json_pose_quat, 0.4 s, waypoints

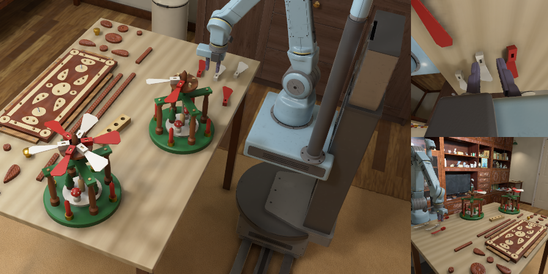R 377 22 60, 0 0 -100, 100 8 0, 28. Base. Camera -42 1494 1163, 20 -69 -69, -93 -35 8
{"arm": {"position": [0.377, 0.022, 0.060], "rotation": [0.002, -0.677, -0.736, -0.001], "gripper": 0.028}, "base": [0.000, 0.000, 0.000]}

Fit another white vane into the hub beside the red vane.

{"arm": {"position": [0.367, 0.000, 0.055], "rotation": [0.001, -0.676, -0.737, 0.000]}}
